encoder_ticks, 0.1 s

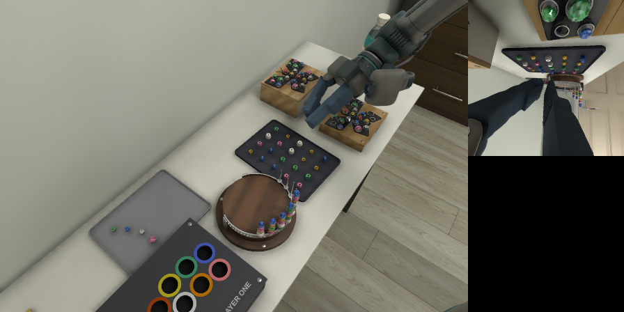R joints 62 62 83 51 79 -139, 448 -372 78, 48 71 -51, -76 63 16, 7. Torso joints 103. Base. Camera 410 145 565, 25 -58 -78, -92 -39 0
2748,2755,2998,2632,2944,470,7,103,0,0,2048

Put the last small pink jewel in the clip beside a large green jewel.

2791,2781,2943,2595,2980,477,8,103,0,0,2048
